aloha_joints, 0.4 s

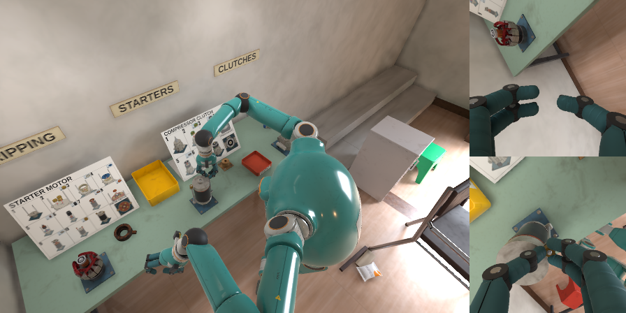R joints 111 45 -75 102 -81 90 54, 448 -34 191, 0 -1 -100, -89 -45 0, 0, tips 0 -10 144, 12 7 146, -12 7 145. L joints 77 120 -57 138 -109 65 -107, 425 432 242, 54 27 -79, -76 -25 -60, 20, tips 0 19 130, 12 -18 131, -12 -18 131. Torso joints 440. Base. Camera 100 606 1087, 22 -65 -73, -95 -32 0
[1.344, 2.094, -0.992, 2.407, -1.900, 1.143, -1.860, 0.16, 0.000, 0.019, 0.130, 0.012, -0.018, 0.131, -0.012, -0.018, 0.131, 1.932, 0.787, -1.306, 1.779, -1.419, 1.567, 0.941, 0.00, 0.000, -0.010, 0.144, 0.012, 0.007, 0.146, -0.012, 0.007, 0.145, 0.440, 0.000, 0.000, 0.000]

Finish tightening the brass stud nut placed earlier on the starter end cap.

[1.344, 2.095, -0.993, 2.406, -1.900, 1.141, -1.861, 0.16, 0.000, 0.019, 0.130, 0.012, -0.019, 0.131, -0.012, -0.018, 0.131, 1.937, 0.786, -1.312, 1.776, -1.413, 1.561, 1.103, 0.00, 0.000, 0.013, 0.131, 0.012, -0.009, 0.139, -0.012, -0.011, 0.135, 0.440, 0.000, 0.000, 0.000]
